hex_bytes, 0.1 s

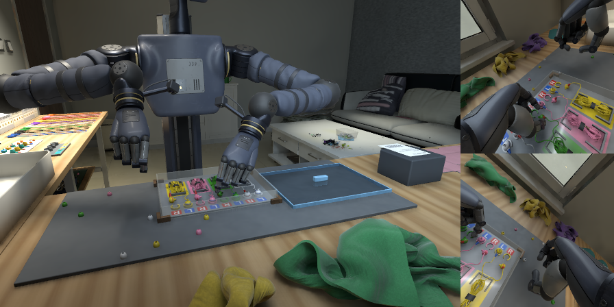R -193 219 573, 0 100 0, 30 0 -96, 11, tips 17 29 106, 17 66 108, 6 43 74, -10 40 66, -21 39 60. L -28 279 625, -37 93 9, 22 0 98, 10, tips 15 -29 124, 15 -65 126, 6 -43 74, -10 -40 66, -21 -39 60. Base. Camera 324, -1 30 95, 100 2 0

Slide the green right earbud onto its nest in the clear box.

800800800800800800E2A8008008008008008008008008008008008008008008007DD800847800800800E5C800800800800800800800800800800800800800800800800800800
